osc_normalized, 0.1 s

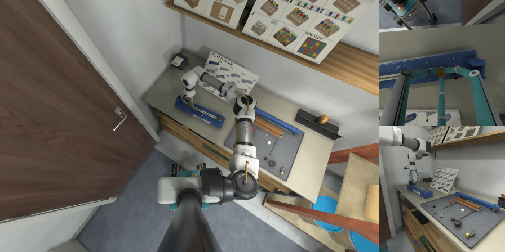R 622 -18 104, 0 0 -100, 93 37 1, 18, tips 0 -16 198, 13 7 199, -14 8 198. Base. Camera 47 -6 1102, 36 -1 -93, -3 -100 0

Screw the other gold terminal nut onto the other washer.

[0.000, -0.001, -0.002, 0.000, 0.000, 0.000, 0.97, 0.000, 0.000, 0.000, 0.000, 0.000, 0.000, 0.000, 0.000, 0.000, 0.000, 0.000, 0.000]
